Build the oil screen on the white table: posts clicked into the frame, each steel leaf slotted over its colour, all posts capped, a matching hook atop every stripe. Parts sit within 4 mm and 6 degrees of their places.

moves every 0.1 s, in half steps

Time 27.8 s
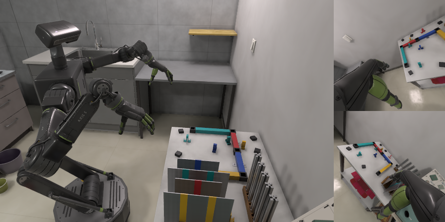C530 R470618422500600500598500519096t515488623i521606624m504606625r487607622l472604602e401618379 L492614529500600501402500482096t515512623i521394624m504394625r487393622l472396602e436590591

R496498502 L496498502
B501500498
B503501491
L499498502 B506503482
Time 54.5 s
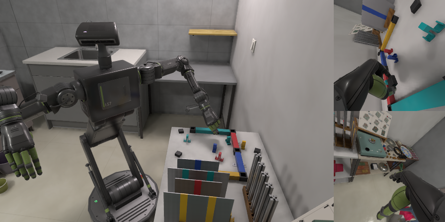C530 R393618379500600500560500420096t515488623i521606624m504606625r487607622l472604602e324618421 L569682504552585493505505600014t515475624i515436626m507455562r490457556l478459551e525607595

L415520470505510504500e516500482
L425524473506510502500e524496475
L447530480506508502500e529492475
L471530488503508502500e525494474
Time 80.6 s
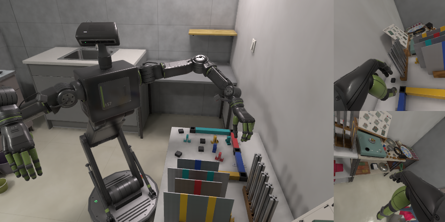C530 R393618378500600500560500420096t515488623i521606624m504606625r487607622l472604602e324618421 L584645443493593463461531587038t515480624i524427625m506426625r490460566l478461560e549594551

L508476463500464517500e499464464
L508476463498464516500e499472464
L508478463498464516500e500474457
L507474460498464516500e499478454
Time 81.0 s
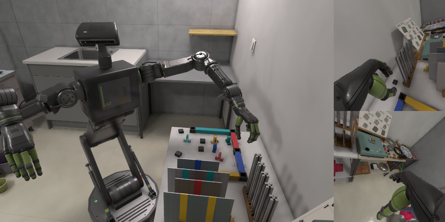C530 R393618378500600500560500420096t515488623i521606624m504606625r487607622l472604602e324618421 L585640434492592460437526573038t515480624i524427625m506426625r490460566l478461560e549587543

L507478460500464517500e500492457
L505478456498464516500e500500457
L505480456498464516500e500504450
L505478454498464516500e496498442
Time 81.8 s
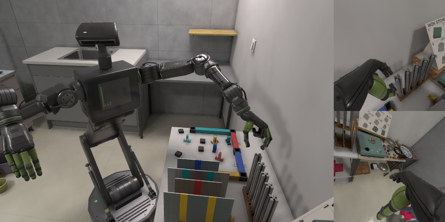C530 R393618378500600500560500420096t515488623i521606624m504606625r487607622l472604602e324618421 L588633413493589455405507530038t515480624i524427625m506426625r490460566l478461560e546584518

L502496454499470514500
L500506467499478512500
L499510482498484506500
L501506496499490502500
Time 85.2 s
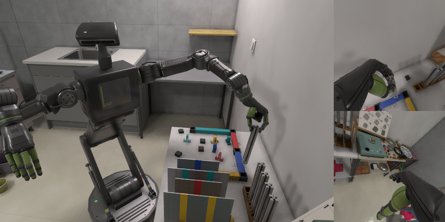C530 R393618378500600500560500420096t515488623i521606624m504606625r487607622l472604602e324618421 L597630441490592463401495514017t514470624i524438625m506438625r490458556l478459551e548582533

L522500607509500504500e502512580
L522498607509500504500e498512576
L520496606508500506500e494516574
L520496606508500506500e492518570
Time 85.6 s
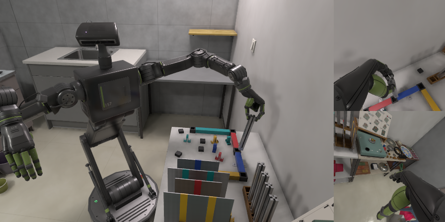C530 R393618378500600500560500420096t515488623i521606624m504606625r487607622l472604602e324618421 L602630464487594468401491514017t514470624i524438625m506438625r490458556l478459551e548585550

L519496607511500506500e489516564
L519498607511500506500
L517496606510500507500
L519498605510500507500
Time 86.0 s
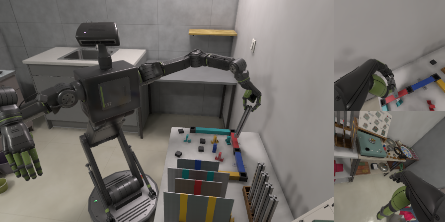C530 R393618379500600500560500420096t515488623i521606624m504606625r487607622l472604602e324618421 L606630487483595475402486513017t514470624i524438625m506438625r490458556l478459551e545589563

L517500600510500507500
L515504589508500506500
L513508575508500506500
L509508554506498505500
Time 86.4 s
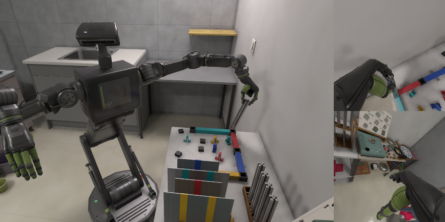C530 R393618379500600500560500420096t515488623i521606624m504606625r487607622l472604602e324618421 L609632505478596480403480512017t514470624i524438625m506438625r490458556l478459551e542595572

L505508534
L502504517
L501500506503500500500
hold
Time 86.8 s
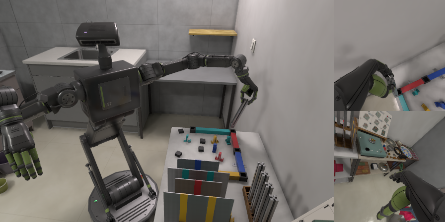C530 R393618379500600500560500420096t515488623i521606624m504606625r487607622l472604602e324618421 L610633509478596481403480511017t514470624i524438625m506438625r490458556l478459551e542596573

hold
L497498500
L497502498
L498510493
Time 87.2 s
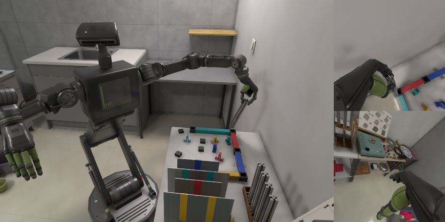C530 R393618379500600500560500420096t515488623i521606624m504606625r487607622l472604602e324618421 L610634508478596482403480511017t514470624i524438625m506438625r490458556l478459551e542596573

L497514490
L497516490500498500500
L501512488
L506506485
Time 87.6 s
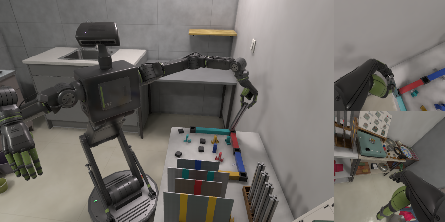C530 R393618379500600500560500420096t515488623i521606624m504606625r487607622l472604602e324618421 L610638506478596481403480510017t514470624i524438625m506438625r490458556l478459551e542596572

L512502481
L513500480
L506498492497500498500
L492496511488500493500
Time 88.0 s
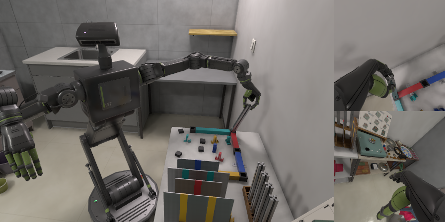C530 R393618378500600500560500420096t515488623i521606624m504606625r487607622l472604602e324618421 L612638503479596480402481510017t515470624i524438625m506438625r490458556l478459551e544594569

L482494527482500491500
L480494533481500488500
L475498539478500486500
L467504550472500484500
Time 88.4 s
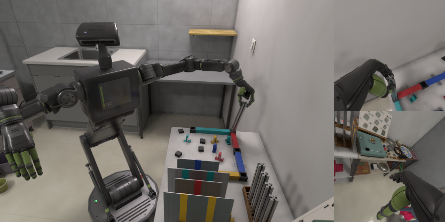C530 R393618379500600500560500420096t515488623i521606624m504606625r487607622l472604602e324618421 L608638510488593465401492513017t515470624i524438625m506438625r490458556l478459551e537604582

L469506547475500486500
L483502525486500492500
hold
hold
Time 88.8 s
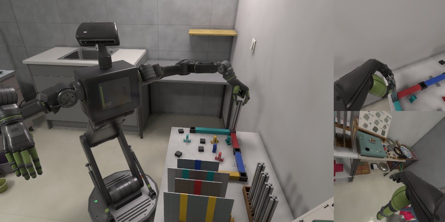C530 R393618379500600500560500420096t515488623i521606624m504606625r487607622l472604602e324618421 L605639514492590456401498513017t515470624i524438625m506438625r490458556l478459551e529613590

hold
hold
hold
hold
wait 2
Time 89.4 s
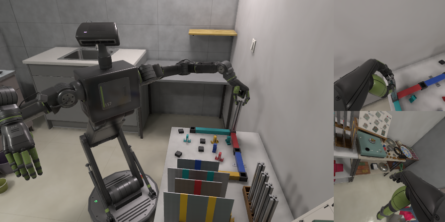C530 R393618379500600500560500420096t515488623i521606624m504606625r487607622l472604602e324618421 L605639514492590457401498513017t515470624i524438625m506438625r490458556l478459551e530613590

L493508512492502497500t503478493i498511497m500510495r500499499
L486518525488502493500t503477492i498511496
L486526522489500494500m500511495
L494526508i499512496
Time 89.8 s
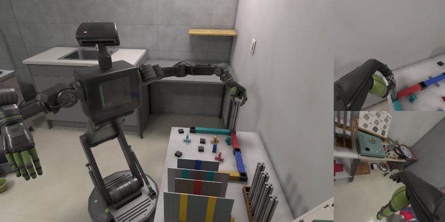C530 R393618379500600500560500420096t515488623i521606624m504606625r487607622l472604602e324618421 L603642517495587450401503514016t516470624i523438625m506438625r490457556l478458551e525618594

L499530502
L500536500
L502538501
hold
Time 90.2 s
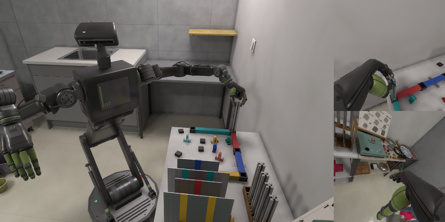C530 R392618379500600500561500420096t515488623i521606624m504606625r487607622l472604602e324618421 L603643517497586449401504514016t517470624i525438625m507439624r490457556l478458551e524618595

hold
hold
L500520500
L500508500e502504497
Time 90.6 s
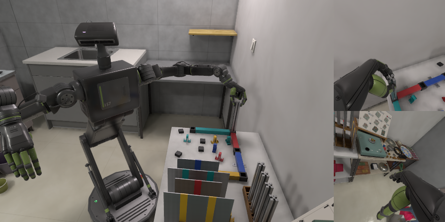C530 R392618379500600500560500420096t515488623i521606624m504606625r487607622l472604602e324618421 L603642517496586450401503514016t517470624i525438625m507439624r490457556l478458551e524618595

L501500498
L500494500
L500494500
hold
hold
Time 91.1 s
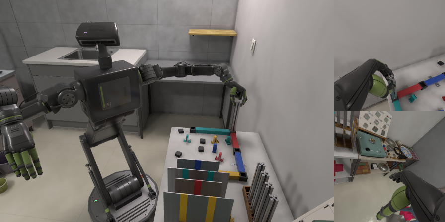C530 R393618379500600500560500420096t515488623i521606624m504606625r487607622l472604602e324618421 L603642517495587451401502514016t516470624i524438625m507439624r490457556l478458551e524618594

L498498499t501482494i498508497m499507497
Lt500494498i499503499m500502499
L500498500t500501500i500499500m500499500
L500496500t500503500i501497500m500497500
L500480500t500505500i501495500m500495500
L498462499t500509500i500489500m500490500r500502504l500501504
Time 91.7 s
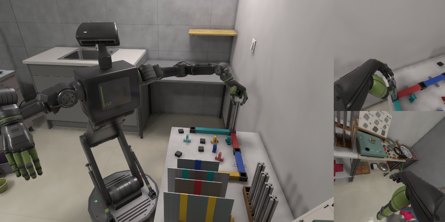C530 R393618379500600500560500420096t515488623i521606624m504606625r487607622l472604602e324618421 L603639518495587451401502514025t516475624i525434625m506435625r490457556l478458551e525618594

L498458499501502498500t500507500i499492500r500501504l500501503
L497464500501506498500t500503500r500502507l501502506
L496468502501514496500l500500503
L492470501500522490500r500500504l500500503
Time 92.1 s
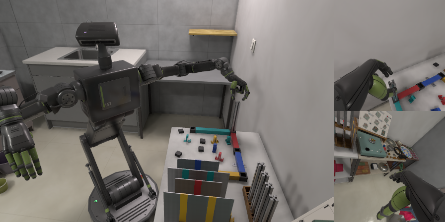C530 R393618379500600500560500420096t515488623i521606624m504606625r487607622l472604602e324618421 L602632518494587452402505521037t516480624i524427625m506427625r490460563l478460556e526617593

L483472502500528487500t499499500r500500502l500500502
L475472503500532487500r500500502e494518501
L469474504501532486500m500500501r500500502
L466476505501534486500r500500502l501500501
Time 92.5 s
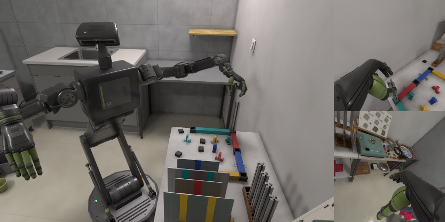C530 R393618379500600500560500420096t515488623i521606624m504606625r487607622l472604602e324618421 L597626519492588454411514543036t515479624i524427625m506427625r490459565l478460558e524620594

L466478505501534486500
L465480506498534486500
L464482505498534486500l500501501
L464482505501534486500
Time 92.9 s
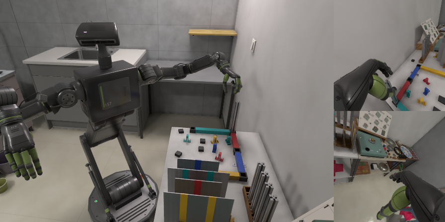C530 R393618379500600500560500420096t515488623i521606624m504606625r487607622l472604602e324618421 L589622520490589456426524563036t515479624i524427625m506427626r490459566l479461559e522622595

L464480505501534486500
L464480505501534486500e501510496
L466482505501532486500e502512494
L466482505501534486500
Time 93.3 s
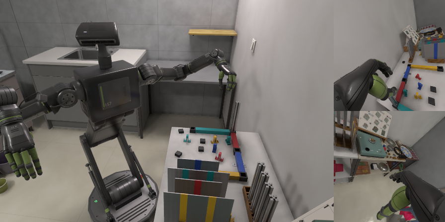C530 R393618379500600500560500420096t515488623i521606624m504606625r487607622l472604602e324618421 L582619522490591459447530579036t515479624i524427625m506427626r490459566l478461560e522624594

L465482506500534487500
L464482505500534487500
L464482505501532486500
L464482505501534486500
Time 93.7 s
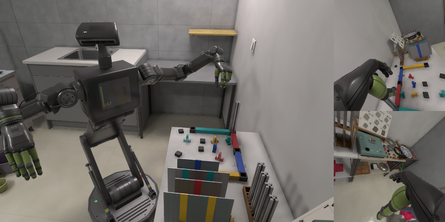C530 R393618379500600500560500420096t515488623i521606624m504606625r487607622l472604602e324618421 L574615523490592462472534590036t515479624i524427625m506427626r490459566l478461560e522624594

L464482505500534487500
L464482505500534487500
L464482505501534486500
L464484505501532486500e509500492
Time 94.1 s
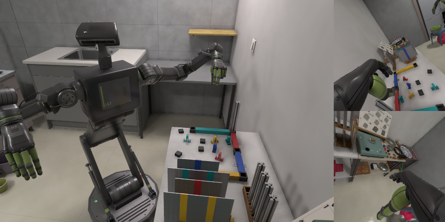C530 R393618379500600500560500420096t515488623i521606624m504606625r487607622l472604602e324618421 L566612525491593465499536593036t515479624i524427625m506427626r490459566l478461560e524623593

L464488505500530487500
L469492504500528490500
L478500503502522491500
L487504500500516493500
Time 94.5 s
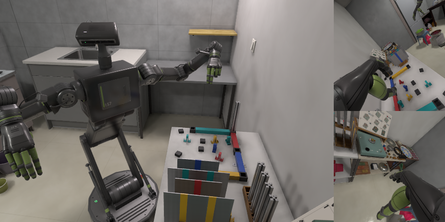C530 R393618379500600500560500420096t515488623i521606624m504606625r487607622l472604602e324618421 L560611526492594466519534592036t515479624i524427625m506427626r490459566l478461560e525623592

L494504501
L500502500
hold
hold
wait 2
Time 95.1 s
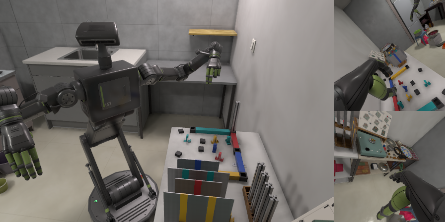C530 R393618379500600500560500420096t515488623i521606624m504606625r487607622l472604602e324618421 L560611526492594466521535591036t515479624i524427625m506427626r490459566l478461560e524624592

B500500502
B500499508
B500498518
L498498499 B501497528
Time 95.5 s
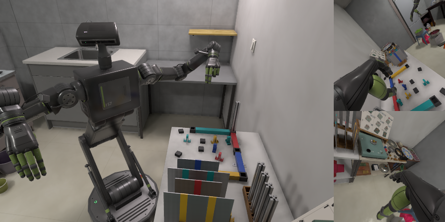C530 R397618378500600500563500423096t515488623i521606624m504606625r487607622l472604602e326618418 L559612531493594466518535592036t515479624i524427625m506427626r490459566l478461560e522624595

B501496536
B501496544
B502495552
B502494559
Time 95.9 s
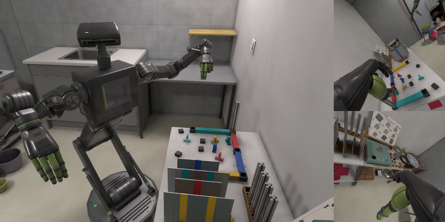C530 R415618374500600500573500432096t515488623i521606624m504606625r487607622l472604602e338618405 L554611548498594465505535594036t515479624i524427625m506427626r490459566l478461560e510624605

B502493566
B502493571
B502493575
B502493579
